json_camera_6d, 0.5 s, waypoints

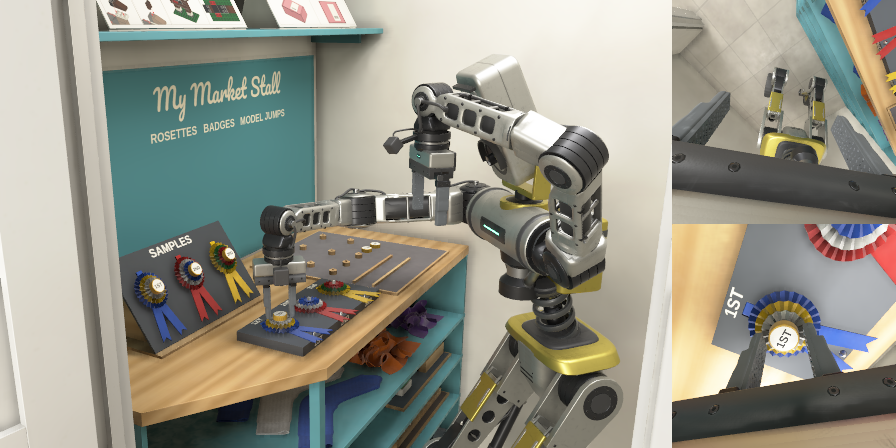R -124 194 1553, 0 96 28, 98 -6 19, 41. L 177 -25 1334, 0 96 28, -24 -27 93, 110. Base. Camera 1533, 0 -96 -27
{"right": {"position": [-0.124, 0.194, 1.553], "rotation": [-0.201, -0.271, 0.941, 0.980, -0.055, 0.194], "gripper": 0.041}, "left": {"position": [0.177, -0.025, 1.334], "rotation": [-0.972, 0.065, -0.227, -0.236, -0.268, 0.934], "gripper": 0.110}, "base": [0.000, 0.000, 0.000]}

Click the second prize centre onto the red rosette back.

{"right": {"position": [-0.101, 0.145, 1.604], "rotation": [-0.202, -0.270, 0.941, 0.979, -0.055, 0.194], "gripper": 0.045}, "left": {"position": [0.177, -0.025, 1.333], "rotation": [-0.972, 0.065, -0.227, -0.236, -0.268, 0.934], "gripper": 0.110}, "base": [0.000, 0.000, 0.000]}
